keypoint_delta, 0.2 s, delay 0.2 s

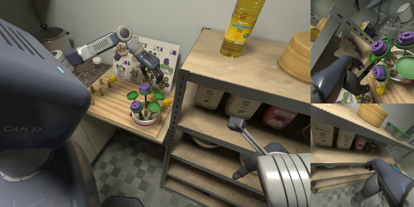R 274 413 180, -2 99 17, 86 -7 51, 96, tips 15 -12 123, 21 106 124, 4 106 125, -13 107 122, -28 104 102. L 2 491 642, 19 98 11, -84 10 53, 53, tips 15 -13 124, 24 -81 125, 6 -81 125, -10 -40 66, -21 -39 59. Base. Camera 699, 2 72 69, 100 -3 0

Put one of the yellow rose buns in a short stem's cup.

R501500500499500500499500500t500500500 L539556510531492525507496495t500500500i500500500m500500500r500500499l500500501 B500500500
